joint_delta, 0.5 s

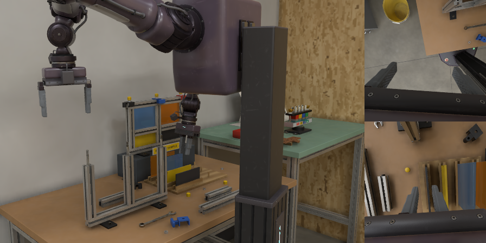R joints 79 76 -123 102 -40 -1 -142, 361 -356 895, 5 21 -98, 96 -27 -1, 26. L joints 146 69 -140 129 -82 16 -67, 362 304 1170, -1 0 -100, -50 -87 0, 110. Torso joints 892. Base. Camera -467 1083 1344, 49 -85 -19, -86 -50 -1

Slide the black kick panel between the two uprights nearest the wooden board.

R419440476392603535475500 L500500500501500500500500 B500500500
